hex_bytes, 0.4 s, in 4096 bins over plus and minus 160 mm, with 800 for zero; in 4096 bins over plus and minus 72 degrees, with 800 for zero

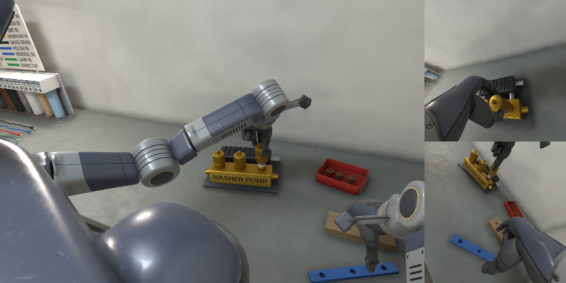R 248 498 374, 0 100 0, 0 0 100, 57, tips 15 -1 125, 15 98 125, 6 44 74, -10 40 66, -21 39 60. L 98 457 698, 0 100 0, 20 0 -98, 30, tips 15 -24 124, 24 -70 125, 6 -69 126, -10 -43 56, -22 -42 51. Base. Camera 594, -6 51 86, 99 11 0

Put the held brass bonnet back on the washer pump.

800800800800800800AE88118A372980B7367358008008008008008008008008007FF802952800800800D6C800800800800800800800800800800800800800800800800800800
